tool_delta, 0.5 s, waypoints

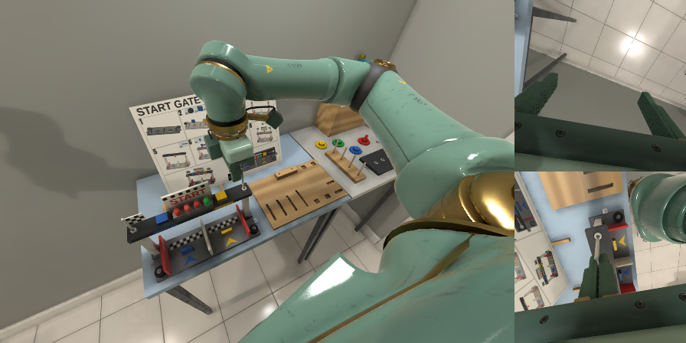R -50 321 279, 0 100 0, 44 0 -90, 1. L -498 284 37, 0 100 0, -81 0 -58, 110. Base. Camera 532, 0 74 67, 100 0 0

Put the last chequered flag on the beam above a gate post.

R501500510500500500499 L500500500
